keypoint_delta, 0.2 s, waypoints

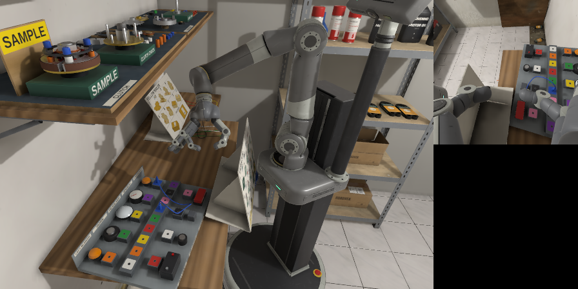R -23 551 791, 9 71 -69, -98 17 5, 46, tips 0 -36 158, 30 125 157, 0 33 160, -30 125 157. Base. Camera 1714, 1 56 83, 100 -2 0

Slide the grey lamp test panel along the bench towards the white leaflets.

R525487547509492499522504503t500500500i500501499m500500500r500500500 B500500500
